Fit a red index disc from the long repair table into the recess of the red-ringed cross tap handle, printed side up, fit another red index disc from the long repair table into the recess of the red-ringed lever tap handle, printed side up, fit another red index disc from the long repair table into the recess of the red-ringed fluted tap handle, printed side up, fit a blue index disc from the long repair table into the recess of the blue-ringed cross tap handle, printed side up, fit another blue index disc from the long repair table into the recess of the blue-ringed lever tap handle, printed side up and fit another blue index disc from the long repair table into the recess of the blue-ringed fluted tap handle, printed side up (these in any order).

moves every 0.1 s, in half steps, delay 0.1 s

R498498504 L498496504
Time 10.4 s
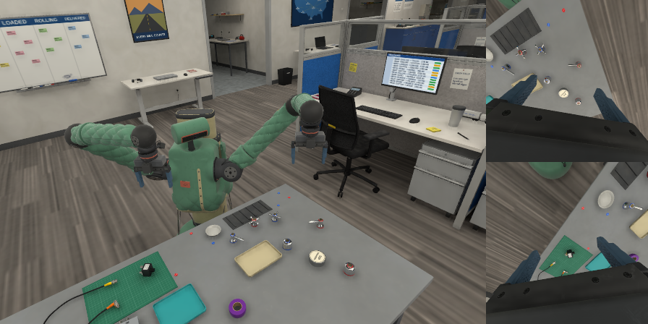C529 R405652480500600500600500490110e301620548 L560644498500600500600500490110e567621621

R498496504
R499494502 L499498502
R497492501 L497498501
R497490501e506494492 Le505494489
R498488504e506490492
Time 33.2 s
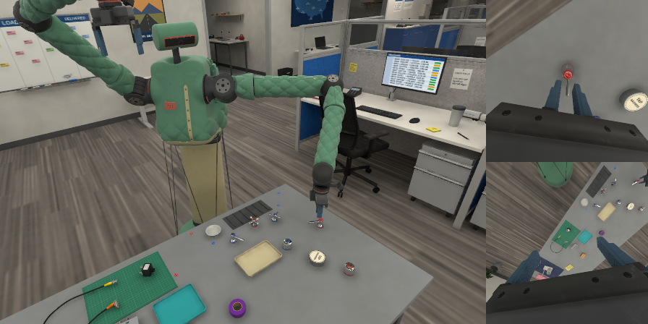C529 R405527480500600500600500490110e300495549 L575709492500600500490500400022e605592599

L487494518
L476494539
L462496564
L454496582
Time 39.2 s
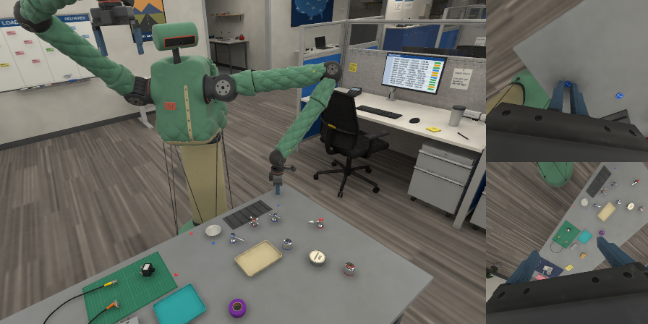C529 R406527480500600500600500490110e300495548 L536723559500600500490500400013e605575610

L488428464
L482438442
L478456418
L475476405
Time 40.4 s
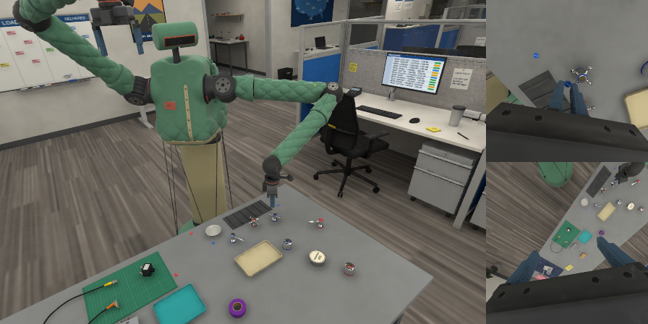C529 R405527480500600500600500490110e300495549 L524710510500600501490501400013e603604592

L493506477
L497504492
hold
hold
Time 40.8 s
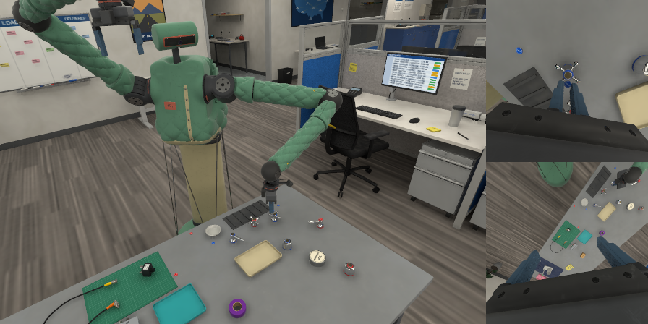C529 R406527480500600500600500490110e300495549 L522712505500600500490500400013e603607590

L499498502
hold
hold
hold
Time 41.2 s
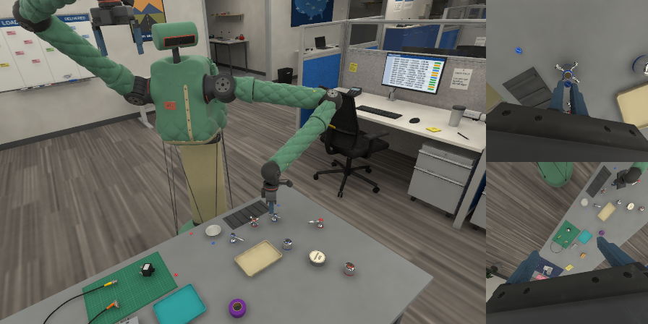C529 R405527480500600500600500490110e300495548 L523712505500600500490500400013e602607590

hold
L503502503
L508510501
L511512500
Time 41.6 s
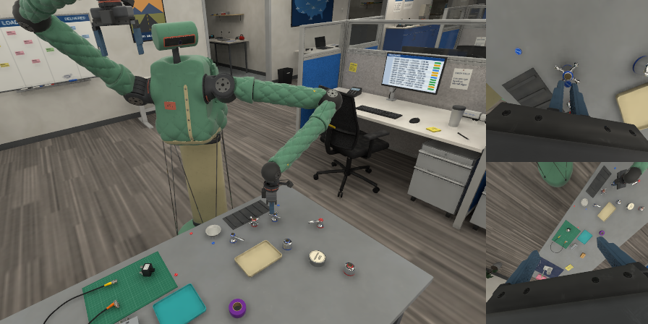C529 R405527480500600500600500490110e300495549 L524713505500600500490500400013e603607590

L508510501
L505508502
L501504503
L499500502
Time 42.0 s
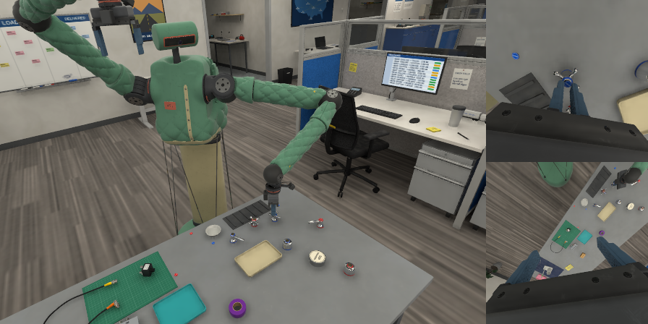C529 R405527480500600500600500490110e300495548 L525716505500600500490500400013e603608590

L497498501500500500510
L497498501500500500504
hold
L500496504
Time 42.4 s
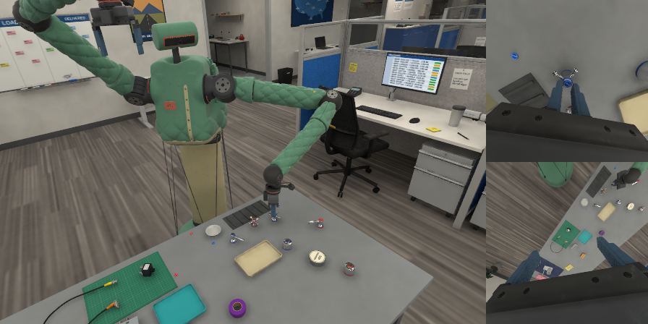C529 R405527480500600500600500490110e300495549 L525716505500600500490500400017e602608590

L499496506
L499496508
hold
L498494504
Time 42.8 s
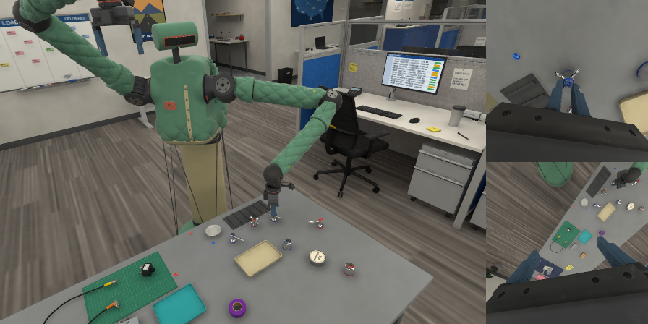C529 R405527480500600500600500490110e300495549 L525716506500600500490500400017e603607590

L499492502500500500505
L500482500
L498472499
L491468500
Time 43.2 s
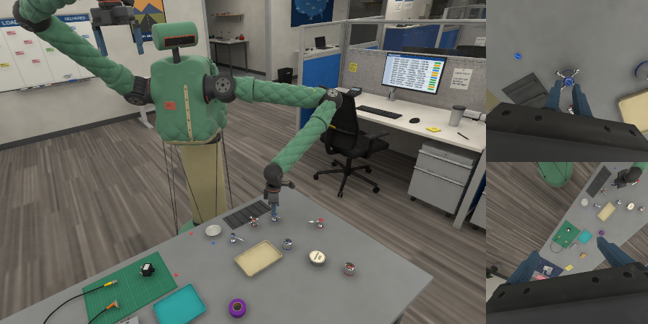C529 R405527480500600500600500490110e300495548 L525713506500600500490500400022e603606591

L488472501
L490482502
hold
hold
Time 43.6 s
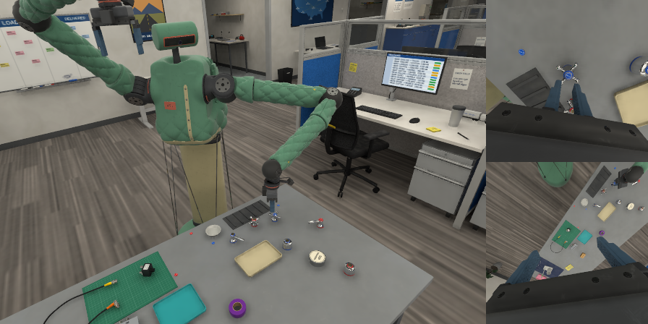C529 R405527480500600500600500490110e300495548 L523709506500600500490500400022e603605591

hold
L504496520
L512494543
L520494568
L524498583
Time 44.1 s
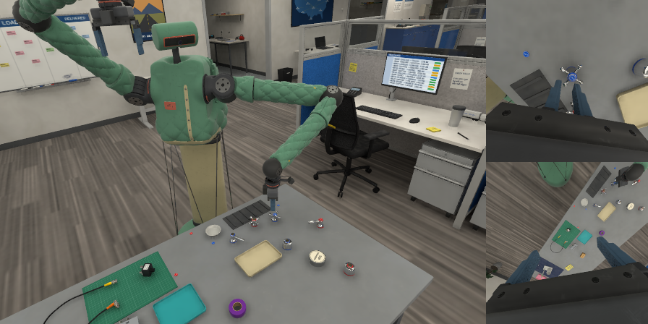C529 R406527480500600500600500490110e300495549 L525709511500600500490500400022e604599595

L529508592
L528522589
L521538571500500500500
L512544541
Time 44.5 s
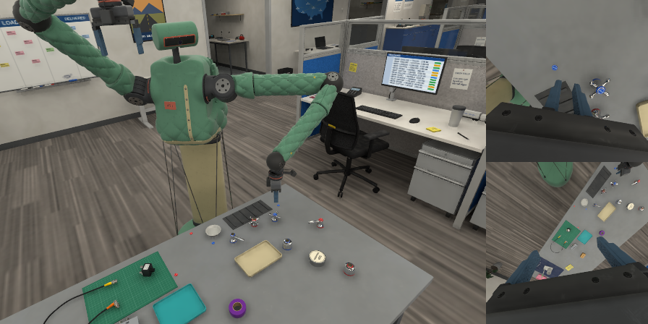C529 R405527480500600500600500490110e300495548 L531713529500600500490500400022e605586602

L504538520
L500524509
L498510504
L499502502
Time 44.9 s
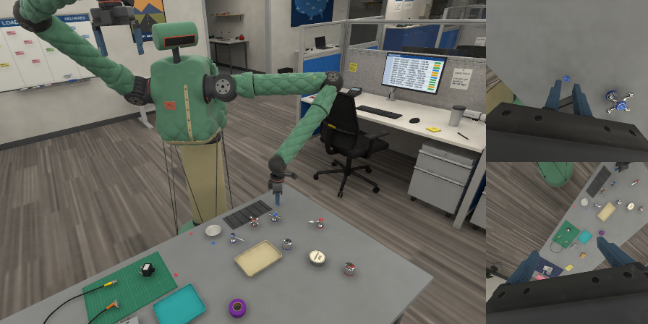C529 R406528480500600500600500491110e300495548 L533720533500600500490500400022e605589602

hold
hold
hold
hold
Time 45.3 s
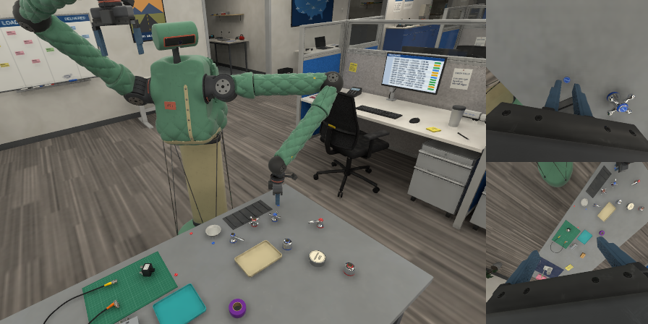C529 R405527480500600500600500490110e300495548 L533721533500600500490500400022e605589602

hold
hold
L497506503
L496514505
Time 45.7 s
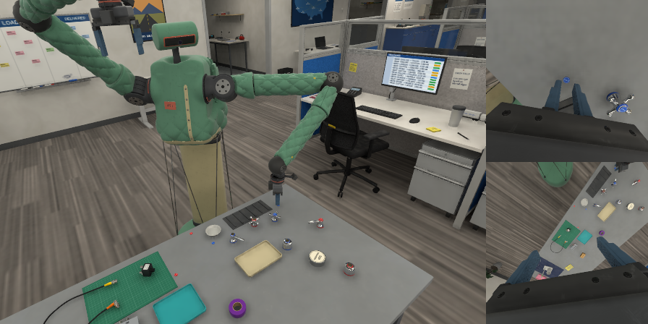C529 R406527480500600500600500490110e300495548 L533721533500600500490500400022e605589601

L496518505
L497514503
L499510502
L499506502
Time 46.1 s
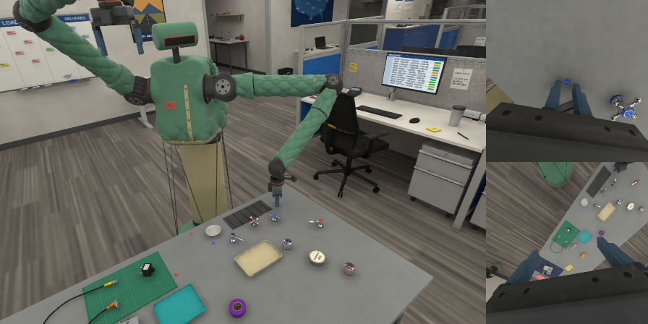C529 R405527480500600500600500490110e300495548 L532725533500600500490500400022e605592600

L499502502
L499500502
L499500502500500500497
hold
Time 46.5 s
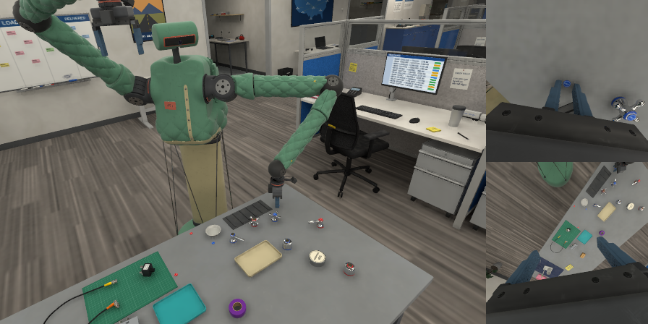C529 R405527480500600500600500490110e300495548 L532726533500600500490500400022e605593600

L498498504498500499496
hold
L499500502500500500497
hold
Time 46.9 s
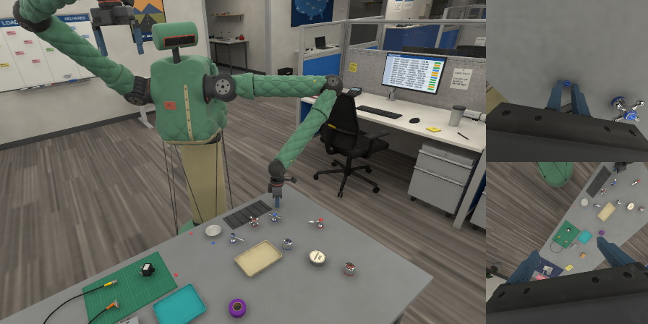C529 R405527480500600500600500490110e300495548 L532726533500600500490500401015e605592600

L497500501500500500497
hold
hold
hold
hold
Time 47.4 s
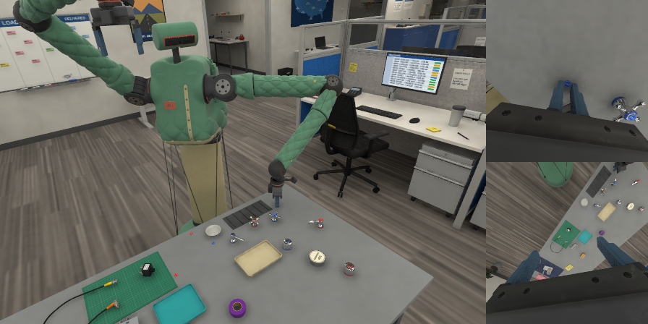C529 R405527480500600500600500490110e300495548 L532726533500600500490500401013e605593600

L498480499
L498458495
L498434479
L496426461
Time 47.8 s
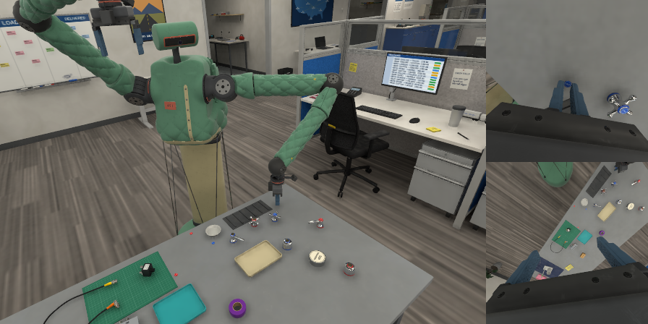C529 R405527480500600500600500490110e300495548 L532718531500600500490500401013e605588602

L497438433
L498458411
L498478398
L498490394
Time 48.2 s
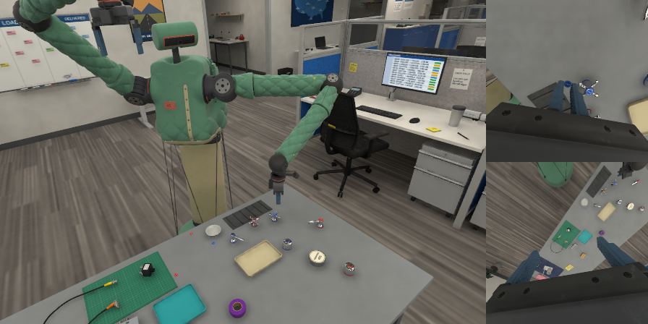C529 R405527480500600500600500490110e300495548 L532709514500600500490500401013e605594598

L498496394
L497496395e481578439
L496496397e476574432
L495494395e472574430
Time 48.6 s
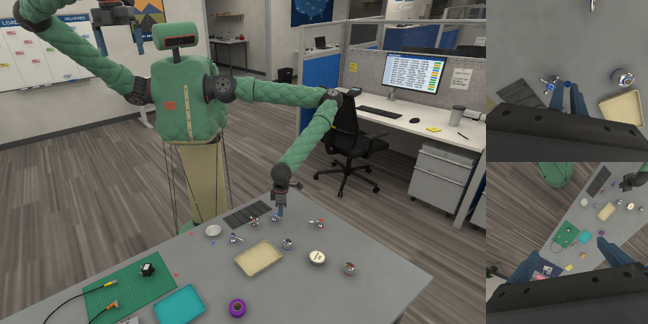C529 R406527480500600500600500490110e300495548 L532709490500600500490500401013e602609586

L495498399e470570431
L496500397
L497504413
L498506431
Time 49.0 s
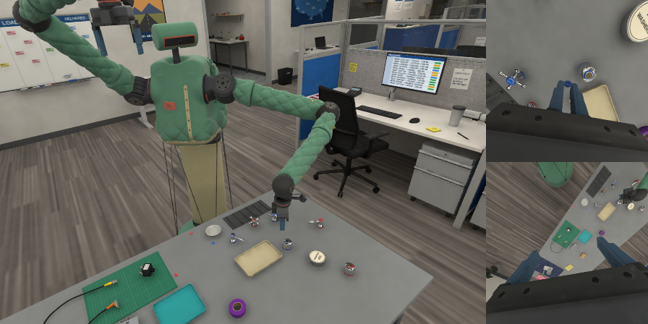C529 R405527480500600500600500490110e300495549 L531710469499600501490500401013e596622574

L498508460
L498508479
L499504493
L498500499
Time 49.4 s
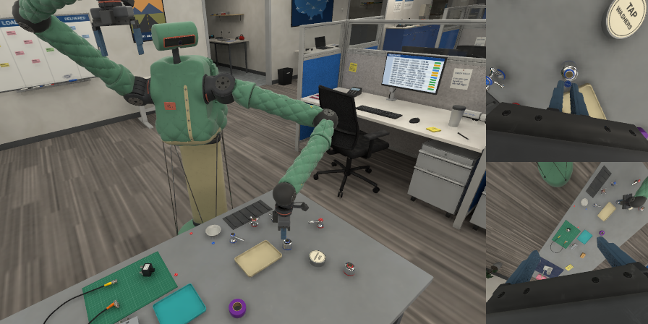C529 R405527480500600500600500490110e300495549 L531712463500600500490500401013e593625569

hold
hold
L499498502
hold
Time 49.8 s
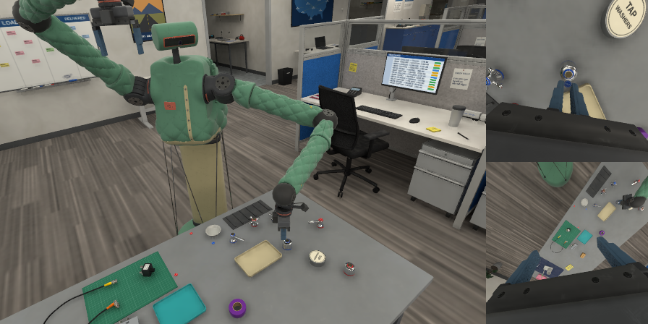C529 R405527480500600500600500490110e300495549 L531712463500600500490500401013e593626569

hold
hold
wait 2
L504504500
L511510500
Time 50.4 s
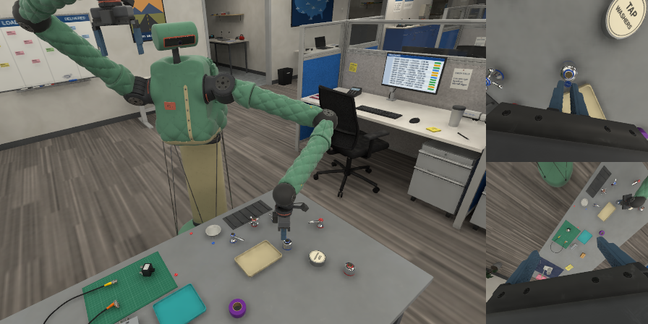C529 R405527480500600500600500490110e300495549 L532713463500600500490500401013e593626569

L511512500
L509510500
L504508502
L501504503
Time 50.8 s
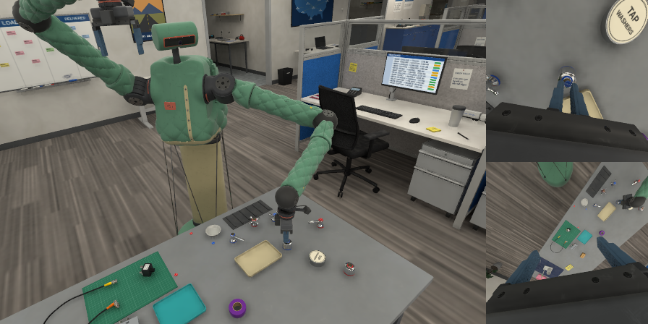C529 R406527480500600500600500490110e300495549 L534716462500600500490500401013e593626570

hold
L499498502500498500503
hold
hold
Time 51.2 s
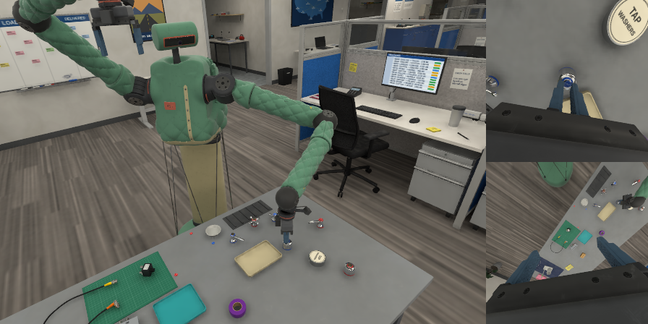C529 R405527480500600500600500490110e300495549 L534716462500600500491500400016e593627570

L498496504
L499496506
L499496508
hold
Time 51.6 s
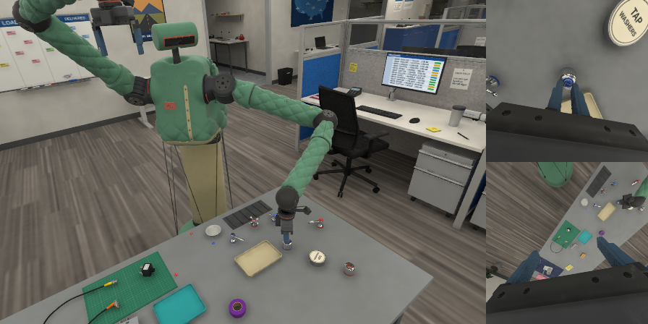C529 R405527480500600500600500490110e300495549 L534716463500600500491500400016e593626570

L498494504
L499490502500500500505
L497480501
L497472501
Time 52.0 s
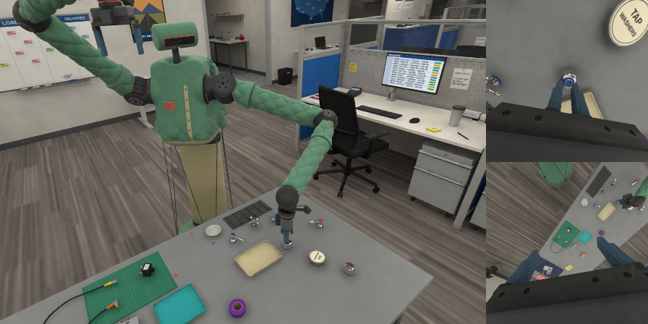C529 R405527480500600500600500490110e300495549 L534715463500600500491500400021e593626570

L494468499
L489470500
L488482501
hold
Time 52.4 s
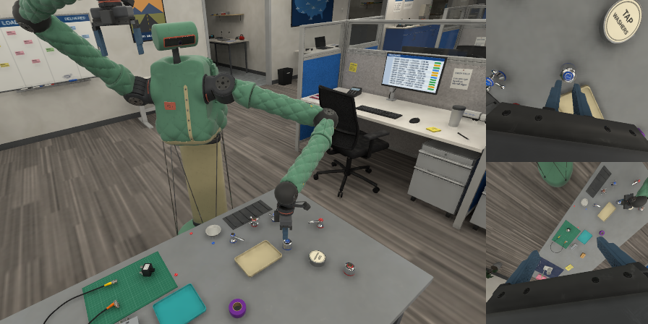C529 R405527480500600500600500490110e300495549 L532710463500600500491500400021e594625570

L499496502
hold
hold
hold
L480492506
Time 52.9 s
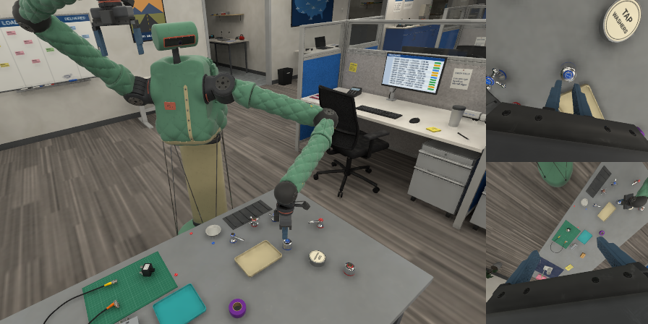C529 R406527480500600500600500490110e300495549 L532710463500600500491500400021e594625570

L457490512
L431492517
L413494522
L400496527
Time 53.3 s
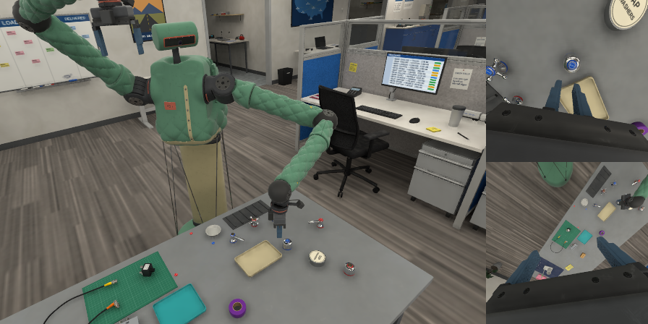C529 R405527480500600500600500490110e300495549 L522709465500600500491500400021e591628567

L395496527e472534461
L395496527
L394496527
L394498527
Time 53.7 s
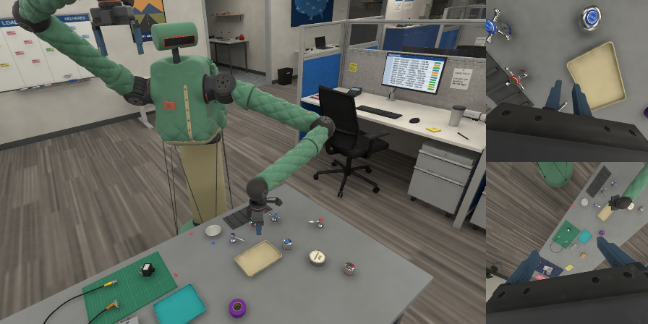C529 R405527480500600500600500490110e300495549 L501709471500600500491500400021e586635560

L391498528
L395496529
L395496527
L394498527
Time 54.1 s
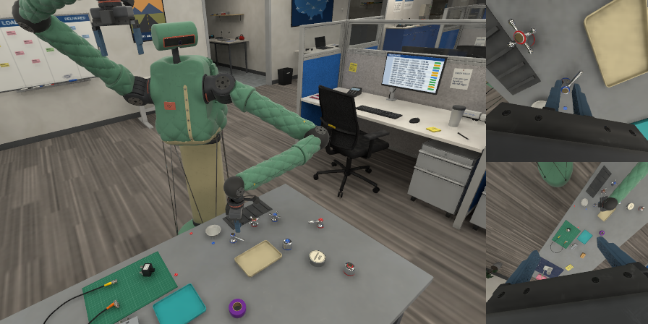C529 R405527480500600500600500490110e300495549 L479709476500600500491500400021e577644551

L395498527
L393496528
L395496527e434542448
L395498529e429542448
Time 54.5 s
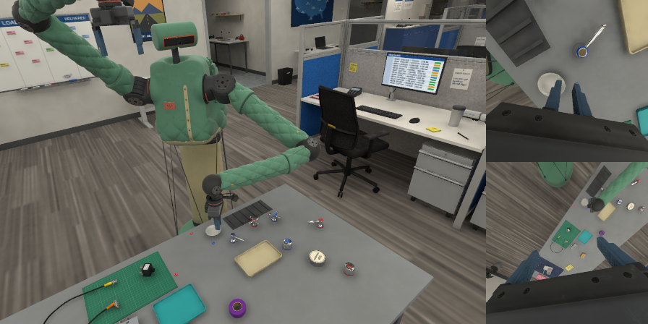C529 R405527480500600500600500490110e300495549 L457709481500600500491500400021e565654542

L393500528e424544450
L395510527
L401522525
L427536520
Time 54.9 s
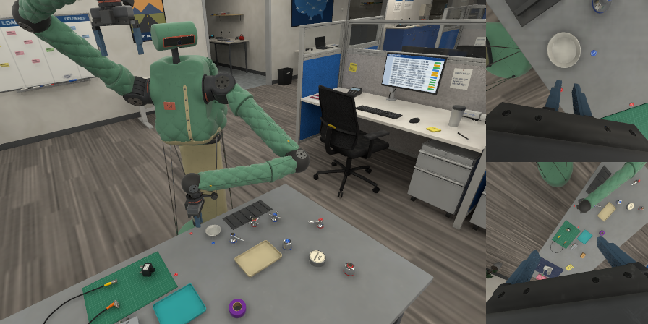C529 R405527480500600500600500490110e300494549 L435711487500600500491500400021e549663533

L454544514
L480538506
L492524503
L497512503
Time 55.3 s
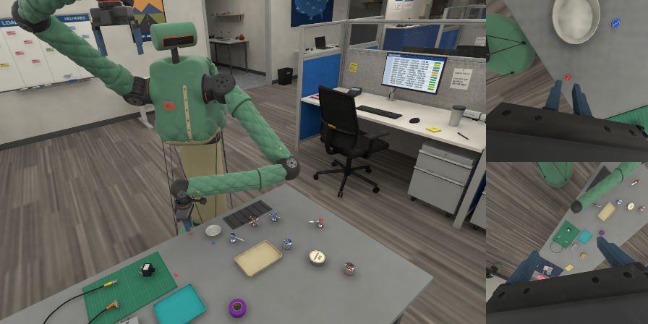C529 R405527480500600500600500490110e301494548 L426719489500600500491500400021e544668532

L498504504498500499500
hold
hold
hold
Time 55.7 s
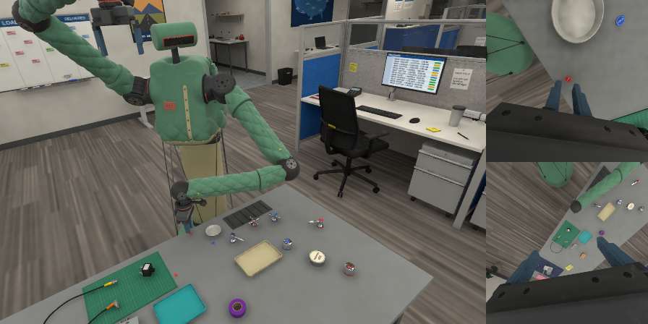C529 R405527480500600500600500490110e300494549 L426721489500600500490500400021e544668533

hold
hold
L500508500
L498516499
L497518501
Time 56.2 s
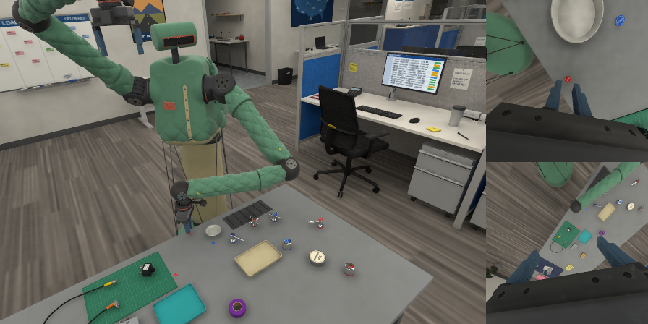C529 R405527480500600500600500490110e301494548 L426722489500600500490500400021e544669533

L497514501
L499510502
L499506502
L499502502
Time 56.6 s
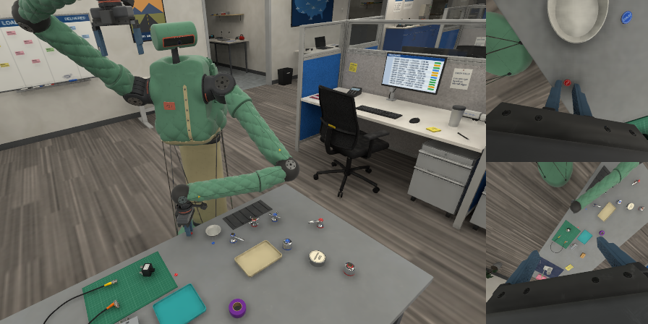C529 R405527480500600500600500490110e301494548 L426725488500600500490500400021e544670534

hold
hold
L497500501500500500497
hold
hold
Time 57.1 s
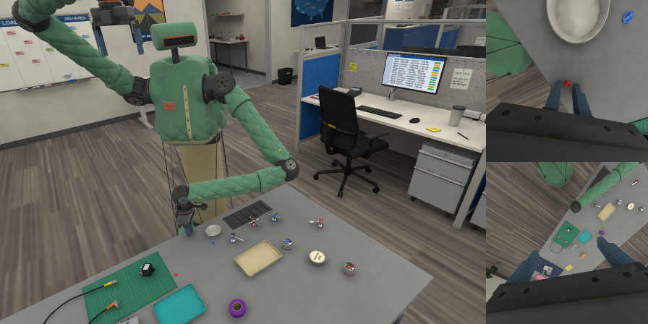C529 R405527480500600500600500490110e301494548 L426726488500600500490500400019e544670534

L499498502500500500497
hold
L499498502500500500497
hold
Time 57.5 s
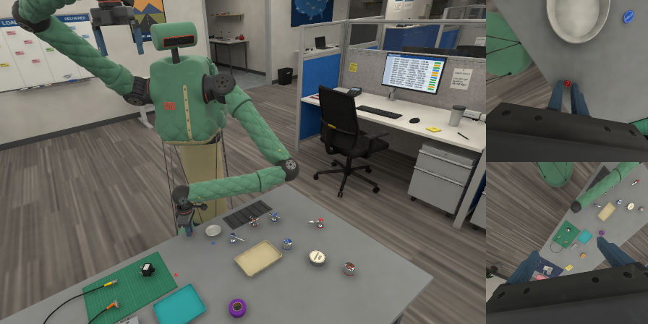C529 R405527480500600500600500490110e301495548 L426726488500600500490500400013e544670534

L499498502498500499497
hold
hold
L497500501500500500496
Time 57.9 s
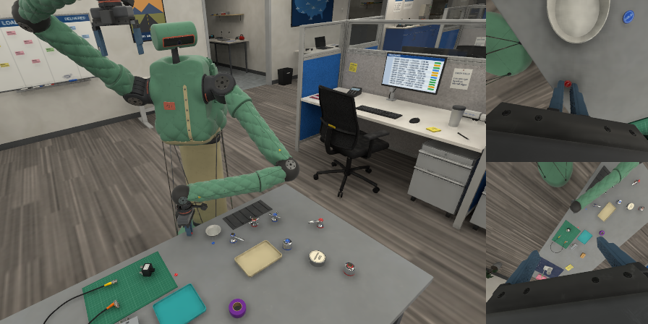C529 R405527480500600500600500490110e301494548 L426726488500600500490500400013e544670534

L497498501500500500508
hold
hold
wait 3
L501478503
